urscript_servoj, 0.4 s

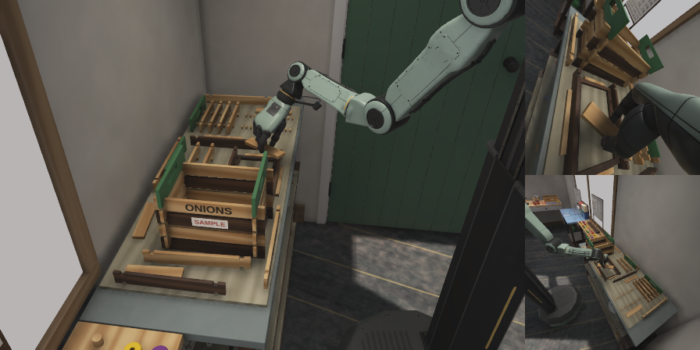R joints 51 25 71 37 -88 -100, 539 -367 130, 16 -18 -97, 69 72 -2, 16, tips 20 32 149, 20 81 150, 8 52 80, -13 46 71. Torso joints 836. Base. Camera 539 942 948, 1 -81 -58, -100 -1 -1
servoj([0.8830, 0.4450, 1.2332, 0.6482, -1.5314, -1.7497])
rq_move(220)
set_thumb([0.020, 0.032, 0.149])
set_index([0.020, 0.081, 0.150])
set_middle([0.008, 0.052, 0.080])
set_ring([-0.013, 0.046, 0.071])
set_torso([0.836])
set_base([0.000, 0.000, 0.0000])

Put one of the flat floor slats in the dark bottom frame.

servoj([0.7530, 0.5236, 1.0249, 0.6691, -1.6368, -2.0531])
rq_move(254)
set_thumb([0.021, 0.046, 0.145])
set_index([0.022, 0.067, 0.146])
set_ring([-0.013, 0.045, 0.071])
